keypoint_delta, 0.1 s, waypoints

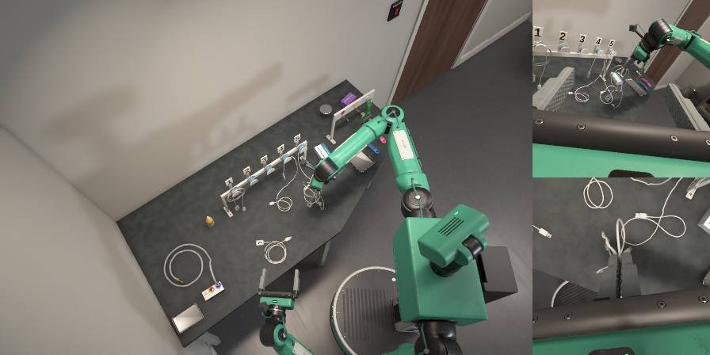R 123 1486 758, -20 96 20, 33 -13 93, 3. L -30 1311 312, 13 7 99, 96 -26 -11, 110. Camera 2578, -5 88 47, 100 6 0

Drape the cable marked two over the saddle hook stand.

R434493498489499483472496495 L500500500500500500500500500
